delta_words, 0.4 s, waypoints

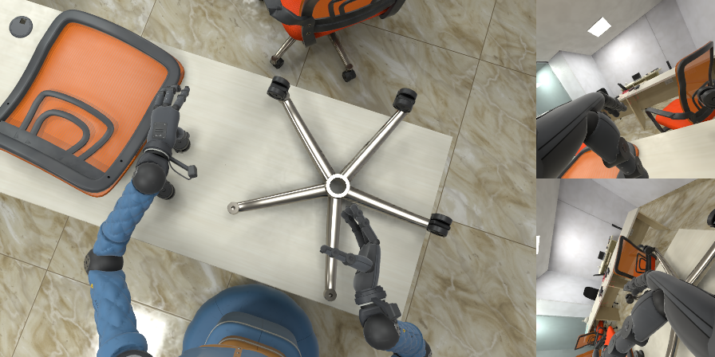R 149 946 32, -74 -12 66, 56 42 71, 96, tips 17 -13 122, 29 106 124, 6 107 125, -18 107 121. L -218 1091 332, 19 85 49, 3 49 -87, 96, tips 17 13 122, 29 -106 123, 6 -107 125, -18 -107 121. Camera 1300, 0 99 15, 100 0 0

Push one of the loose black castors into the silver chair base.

R right 0 L left 37 down 112 near 37 tipnear 19 ccw 15 tipleft 9i500500500m500500500
